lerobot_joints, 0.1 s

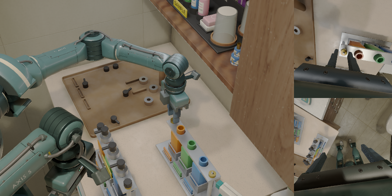R joints 119 15 -92 87 118 -97 74, 417 -9 353, 0 0 -100, 0 -100 0, 110. L joints 67 72 -63 83 82 -95 55, 457 489 145, 0 0 -100, 72 -70 -1, 30. Torso joints 464. Base. Camera 750 -380 1063, -30 67 -67, 92 39 -2
{"right_j1.pos": 119.2, "right_j2.pos": 14.9, "right_j3.pos": -91.9, "right_j4.pos": 87.5, "right_j5.pos": 118.1, "right_j6.pos": -96.7, "right_j7.pos": 73.7, "right_grip.pos": 100, "left_j1.pos": 67.1, "left_j2.pos": 71.6, "left_j3.pos": -62.6, "left_j4.pos": 83.2, "left_j5.pos": 82.1, "left_j6.pos": -94.9, "left_j7.pos": 55.5, "left_grip.pos": 27, "t1.pos": 463.6, "forward.pos": 0.0, "left.pos": 0.0, "turn_left.pos": 0.0}

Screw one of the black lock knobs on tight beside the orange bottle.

{"right_j1.pos": 119.3, "right_j2.pos": 14.8, "right_j3.pos": -91.9, "right_j4.pos": 87.5, "right_j5.pos": 118.1, "right_j6.pos": -96.7, "right_j7.pos": 73.9, "right_grip.pos": 100, "left_j1.pos": 65.7, "left_j2.pos": 78.3, "left_j3.pos": -61.4, "left_j4.pos": 88.2, "left_j5.pos": 83.9, "left_j6.pos": -94.3, "left_j7.pos": 60.4, "left_grip.pos": 27, "t1.pos": 463.6, "forward.pos": 0.0, "left.pos": 0.0, "turn_left.pos": 0.0}
